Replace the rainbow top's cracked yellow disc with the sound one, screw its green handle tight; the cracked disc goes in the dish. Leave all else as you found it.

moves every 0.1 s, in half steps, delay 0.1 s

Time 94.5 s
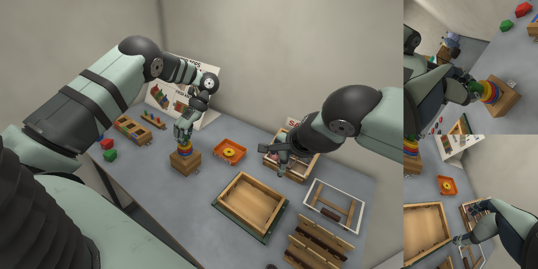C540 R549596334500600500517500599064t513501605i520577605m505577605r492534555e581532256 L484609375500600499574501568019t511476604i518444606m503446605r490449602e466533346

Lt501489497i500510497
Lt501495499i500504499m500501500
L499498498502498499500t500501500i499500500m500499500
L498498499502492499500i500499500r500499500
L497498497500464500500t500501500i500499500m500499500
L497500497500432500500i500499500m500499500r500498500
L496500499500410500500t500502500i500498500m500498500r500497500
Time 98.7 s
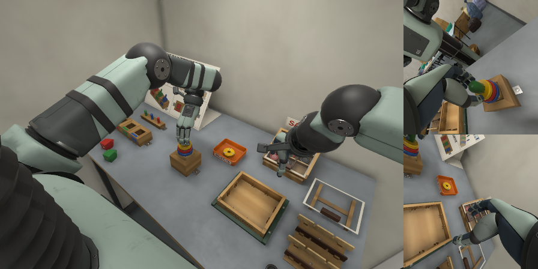C540 R549596334500600500517500599064t513501605i520577605m505577605r492534555e581531256 L484608375500600499533501594035t512484604i518437606m503437605r490436602e470536344

L499498496
Lt500497500i500505499m501502500r500503500
L497500497t500494500i500507499m501506500r500506500
L495500497i500506500m500509500
Lt500495500i500504500m500505500r500506500
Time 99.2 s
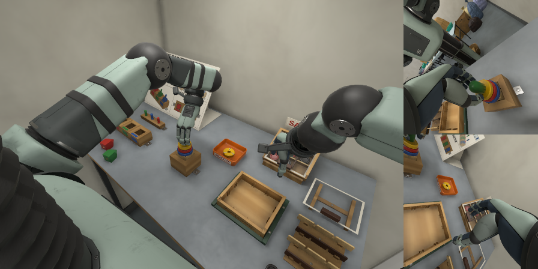C540 R549596334500600500517500599064t513501605i520577605m505577605r492534555e581531256 L485608375500600499533501594029t512482604i518441605m504439605r490439602e470536344

L497500497500502500500t500496500i500504500m500505500r500505500
Lt500501500i500501500m500501500r500504500
L497500497500518500500t501494499i500504499m500501500r500505500
L497500497500558500500t502486496i499508498m500503499
L499500496501590498500t502479493i499512496m500505498
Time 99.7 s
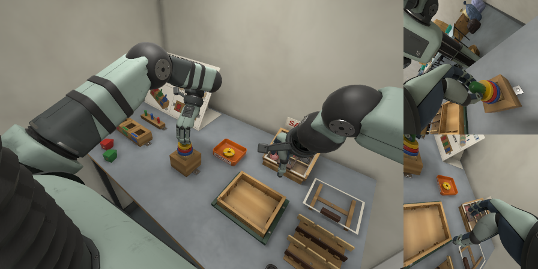C540 R549596334500600500517500599064t513501605i520577605m505577605r492534555e581531256 L484609375500600499538501592021t512479605i518444605m503446605r490447603e471536344

L498500494499600498500
L497498495500600500500t501481493i500515495m500505498r500502500
L496498499500600500500t501482494
L496500499499600498500
L496500499499600498500
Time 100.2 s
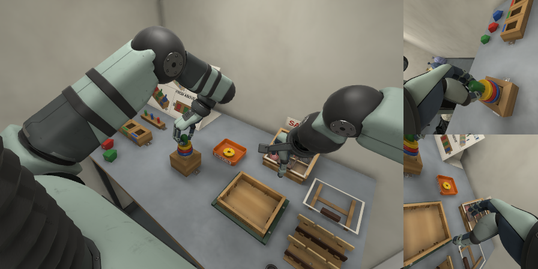C540 R549596334500600500517500599064t513501605i520577605m505577605r492534555e581531256 L484609374499600499597501526017t513475604i518443605m503448604r490450603e479526330

L498500499501600498500e479450475
L498500499501600498500e460452496
L497498503499602498500
L497498503499602498500
L498498501501600498500
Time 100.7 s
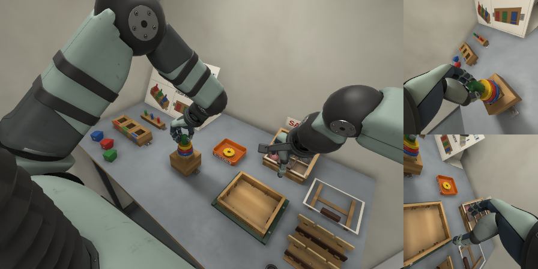C540 R549596334500600500517500599064t513501605i520577605m505577605r492534555e581531256 L483609375499600500576500435017t512475604i518444605m503448604r490451602e472511323

L498498501501600498500
L498498501499600498500
L496498501499598498500
L496498501501596498500
L498498501501594498500
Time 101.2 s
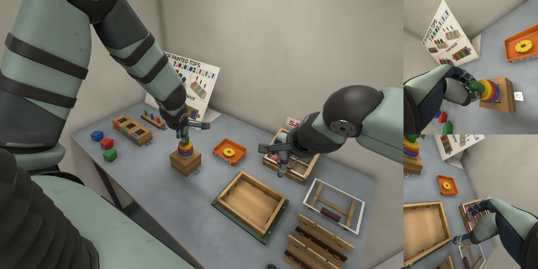C540 R549596334500600500517500599064t513501605i520577605m505577605r492534555e581531256 L483609375499600500491500400017t512475604i518444605m503448604r490451602e456501324

L498498501500594500500
L498498501500596500500
L498498501499598498500
L500498500499600498500
L502498499502602499500
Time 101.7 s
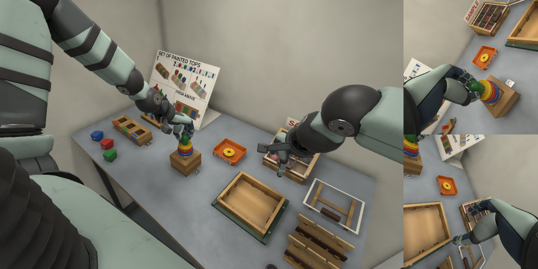C540 R549596334500600500517500599064t513501605i520577605m505577605r492534555e581531256 L483609375500600500416500446017t512475604i518444605m503448604r490451602e428505337

L502498499502602499500
L501498498499602498500
L501498498499602498500
L499498496500602500500
L499498496500602500500
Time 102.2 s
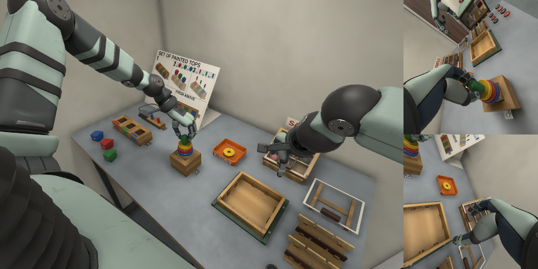C540 R549596334500600500517500599064t513501605i520577605m505577605r492534555e581531256 L484609376501600500408501538017t512475604i519444605m503448604r490451602e428515347

L501500496500600500500
L501500496500588500500
L499500496500574500500
L497498497500568500500
L497500497500568500500
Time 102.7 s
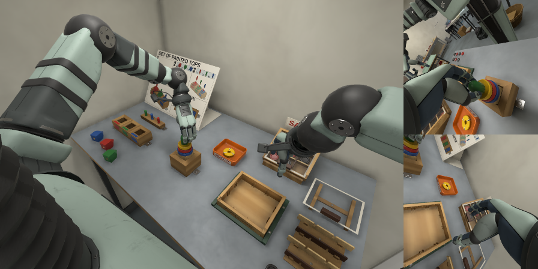C540 R549596334500600500517500599064t513501605i520577605m505577605r492534555e581531256 L484609376501600500470501595017t512475604i519444605m503448604r490451602e442527353

L499500496500568500500
L499500496500568500500
L499500496500568500500i498516495m501503500
L497500497500564500500e549510483
L497500497500542500500
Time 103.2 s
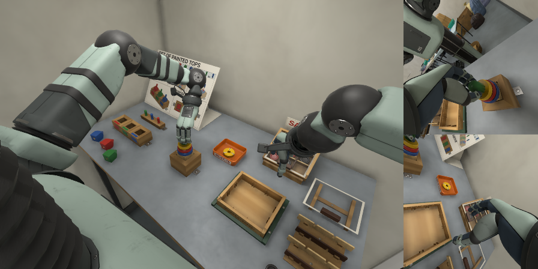C540 R549596334500600500517500599064t513501605i520577605m505577605r492534555e581531256 L484609375501600499535501594017t513475604i518444605m503448604r490451602e455533352

hold
hold
hold
Lt499482494m500502499
L498500499500502500500
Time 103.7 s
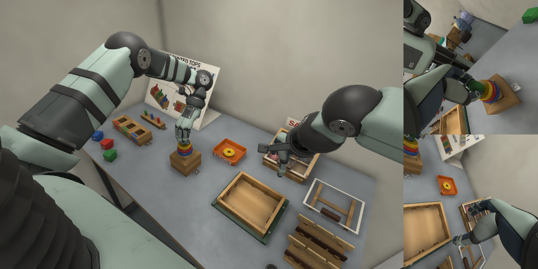C540 R549596334500600500517500599064t513501605i520577605m505577605r492534555e581531256 L484609375500600499551501586017t514476604i517444605m503449605r490451602e459533350

L498500499500514500500
L497500497502530499500
L497500497502538499500
L497500497500536500500t498482494
L497500497500524500500
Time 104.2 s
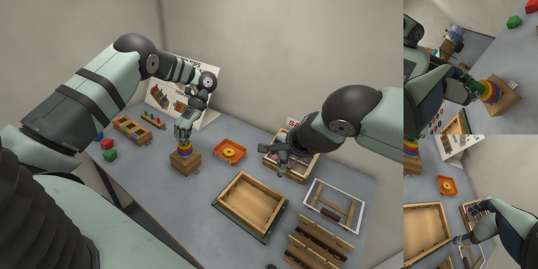C540 R549596334500600500517500599064t513501605i520577605m505577605r492534555e581531256 L484609375500600499569501572017t514476604i516443605m503449605r490451602e464533347

hold
hold
hold
Lt497482494m501502499
L498500499500500500500t498490497i501509497m501501499
L498500499500498500500t500499500i500501500m500501500
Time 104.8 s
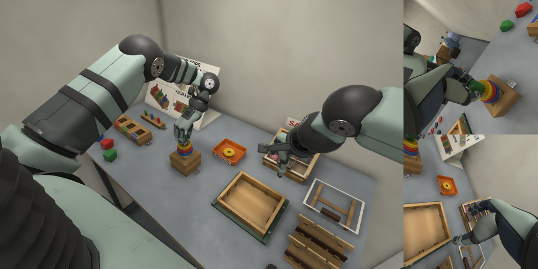C540 R549596334500600500517500599064t513501605i520577605m505577605r492534555e581532256 L484609375500600499574501568017t514476604i516443605m503449604r490451602e467533345

Lt500501500i500499500m500499500r500499500
L496500499500498500500
L496500499500478500500t500501500i499499500m500498500r500498500
L498500499500438500500m500498500r500498500
L496498499502406499500t500504500i499496500m500495500r500495500
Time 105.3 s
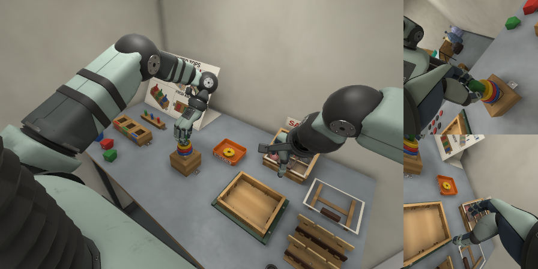C540 R549596334500600500517500599064t513501605i520577605m505577605r492534555e581532256 L484609375500600499563501578021t514478604i516441606m503447604r490450602e464533347

L494498500500394500500t499507500i501494500m500491501r500490500
L495496497500392500500t499506500i501495500m500492501r500489500
L499496496500392500500i501499499r500491500
L499496498500392500500t499501500i501501500m500497500
L499498498500392500500
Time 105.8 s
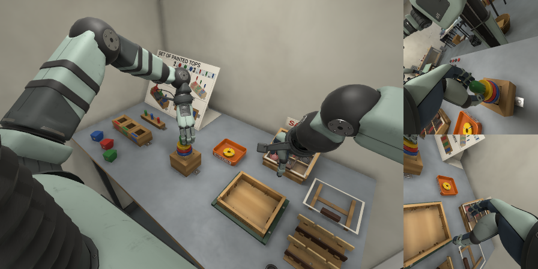C540 R549596334500600500517500599064t513501605i520577605m505577605r492534555e581531256 L484609375501600499467501594034t513484604i517437605m503438605r490437603e443527353

L498498499501392502500
L498496499502392499500
L499496498502392499500
L499496498500392500500
L499498498501392502500
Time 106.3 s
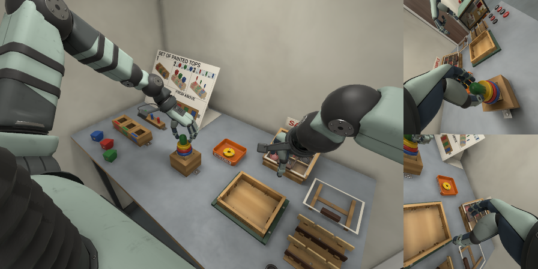C540 R549595334500600500517500599064t513501605i520577605m505577605r492534555e581532256 L483609375501600500402501519035t513484604i518437606m503437605r490436603e426514346

L498498501501392502500
L500498500502394501500
L499498498502400501500
L499496498502420499500e562476469
L502496499502458499500
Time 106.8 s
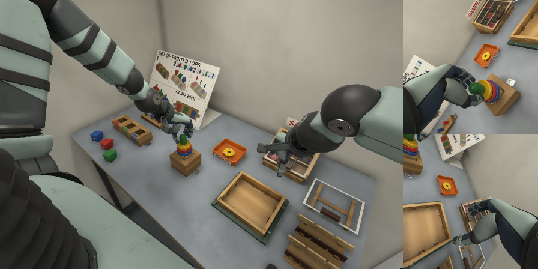C540 R549596334500600500517500599064t513501605i520577605m505577605r492534555e581532256 L482608375500600501433500425035t513484604i518437606m503437605r490436603e433502334

L500498500502486499500
hold
hold
L498500499t500497500i500504500m500503500r500504500
L498502501t500495500i500506500m500506500r500506500
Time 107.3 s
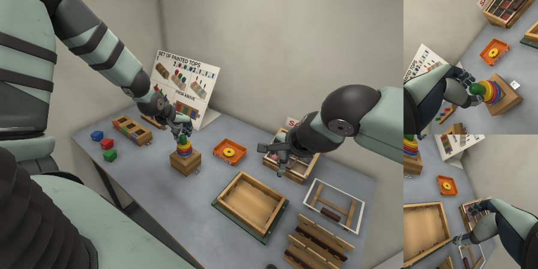C540 R549596334500600500517500599064t513501605i520577605m505577605r492534555e581532256 L482608376500600501438501421035t513484604i518437606m503437605r490436603e435502333

L498500501498502501500t500495500i500506500
Lt500496500i500507500m500505500r500506500
L498498499500502500500t500496500m500505500r500505500
L499500496502510499500t500499500i500502499
L499500496500538500500t500493498i500505498m500501499r500505500
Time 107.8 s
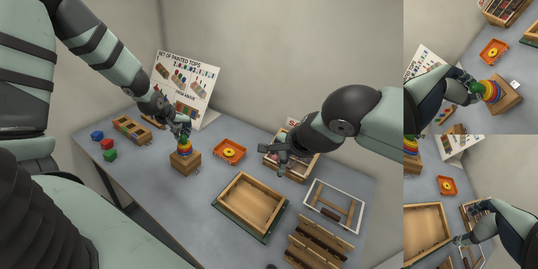C540 R549596334500600500517500599064t513501605i520577605m505577605r492534555e581532256 L482609376500600501436500423022t513479605i518445606m503445605r490445603e435502334

L499500498498566499500t501485496i500510497m500502499
L498500501499580498500t502479493i499513496m501503498
L498498501501582498500t501481494i499513496
L499498498499578498500i499515495m501505498r500502500
L501498498500574500500t496482494i500516495
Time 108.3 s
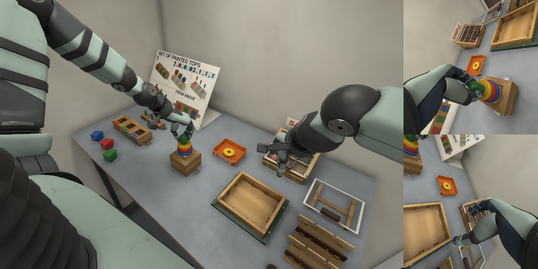C540 R549596334500600500517500599064t513501605i520577605m505577605r492534555e581532256 L483609376501600501403501476018t517476604i517444606m504446604r490449603e424508340

L501498498500570500500
L501498496500570500500t495482494m500502500
L501500496500570500500
L501500496500568500500
L501500498500568500500
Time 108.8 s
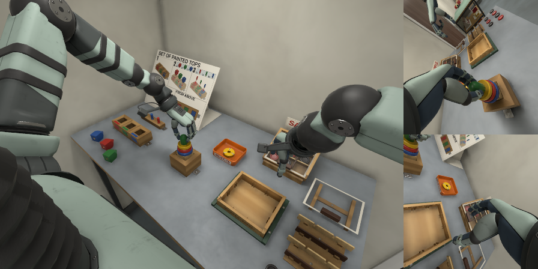C540 R549596334500600500517500599064t513501605i520577605m505577605r492534555e581532256 L483609376501600500409500542018t517476604i518444606m503447605r490451603e427515347

L501500498500564500500t493482494
L499500498500540500500i499512496m500506497
hold
Lt495485494i499509497m501509496
hold
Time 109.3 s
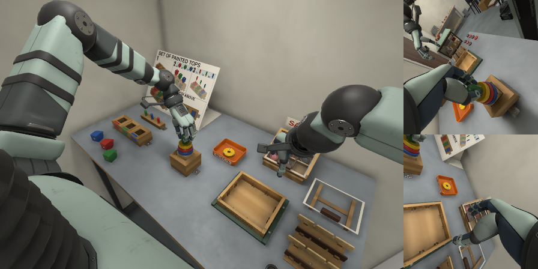C540 R549595334500600500517500599064t513501605i520577605m505577605r492534555e581532256 L483609375500600500431501572015t515474604i518449605m503444605r490451603e434520350

L502498501500504500500
L502498501499528498500
L502498501501548498500
L502498501502536499500
Lt493486495i499507497m500510496
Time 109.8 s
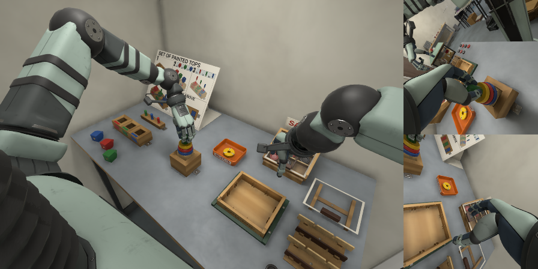C540 R548595334500600500517500599064t513501605i520577605m505577605r492534555e581532256 L482609375501600499449501586013t516473603i518451604m504444605r490451603e437523352

Li499506498r500503499
hold
Lt495490497i500504499m501508497r500502499
L507498502502500499500t498497499i500501499m500503499r501500500
Lt501500500i500499500m500499500r500499500
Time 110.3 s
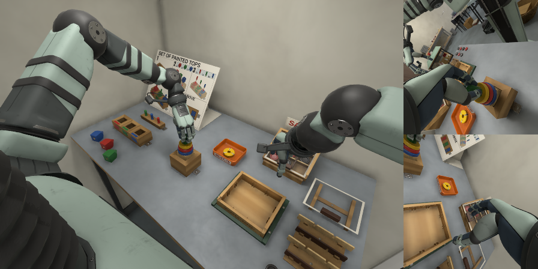C540 R548595334500600500517500599064t513501605i520577605m505577605r492534555e581532256 L482609375500600499452501588013t515473603i518452604m503444605r489451602e438524352

L504498501500500500500t500501500r500498500
L504498501500502500500m500499500
Lt499501500i500499500r500498500
L504496499502500499500t499503500i500498500m500498500r500496500
L504480499t498508500i499490500m500494499r500492500
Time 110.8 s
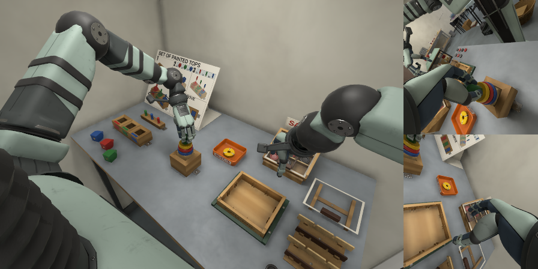C540 R549596334500600500517500599064t513501605i520577605m505577605r492534555e581532256 L483609375500600499455501589017t516475603i518449605m503442605r489449602e438524352

L502462499500496500500t497512501i499484500m500490500r500488500
L498444499500484500500t498514501i499480499m500489500r500487500
L489438497500474500500t498514501i500485500m500489500r500486500
L465450495500468500500t499511500i500491500m500491500r500486500
L443470495500466500500m500495500
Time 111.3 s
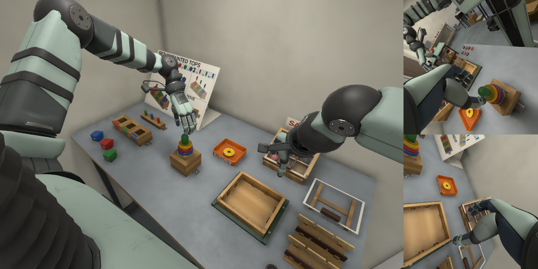C540 R549596334500600500517500599064t513501605i520577605m505577605r492534555e581531256 L481597376501600500443501582052t513492605i517426605m503428605r489431603e433518349

L433484497500464500500i500499501
L431492498500464500500
L431494496500466500500e443478474
L434492495500468500500e447482473
L447492495500474500500e461488477
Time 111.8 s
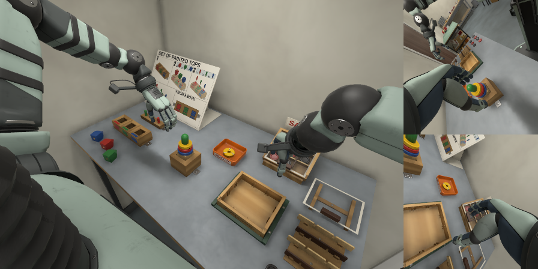C540 R549596334500600500517500599064t513501605i520577605m505577605r492534555e581531256 L463593375501600500419501559059t513496604i517424606m503424605r489424603e418509341

L464494497501482502500
L483498498501490502500
L495500497
hold
hold
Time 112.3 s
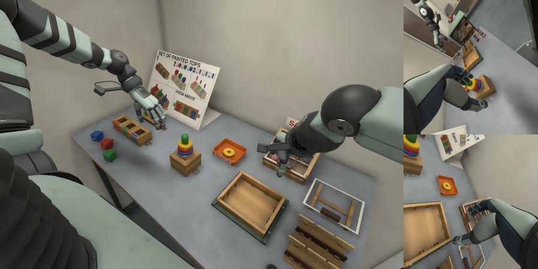C540 R549596334500600500517500599064t513501605i520577605m505577605r492534555e581532256 L456593375501600500413501549059t513496604i517425606m503424605r489424603e412506336

hold
hold
hold
L501496498
hold
hold
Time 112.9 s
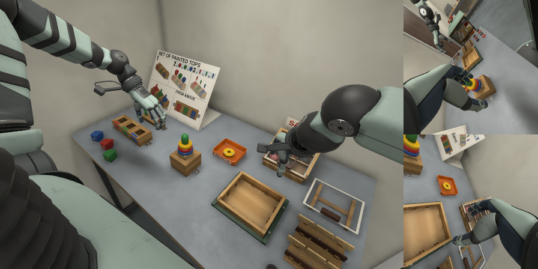C540 R549596334500600500517500599064t513501605i520577605m505577605r492534555e581532256 L456592375501600500413501549059t513496604i517425606m503424605r489424603e412506336

hold
hold
hold
hold
hold
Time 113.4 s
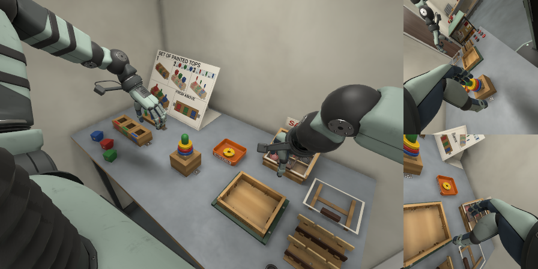C540 R549596334500600500517500599064t513501605i520577605m505577605r492534555e581532256 L456592375501600500413501549059t513496604i517425606m503424605r489424603e412506336

hold
hold
hold
hold
hold
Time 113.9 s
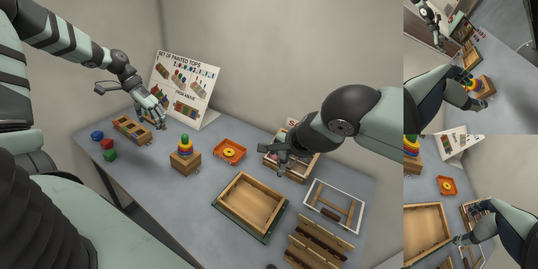C540 R549596334500600500517500599064t513501605i520577605m505577605r492534555e581532256 L456592375501600500413501549059t513496604i517425606m503424605r489424603e412506336

done
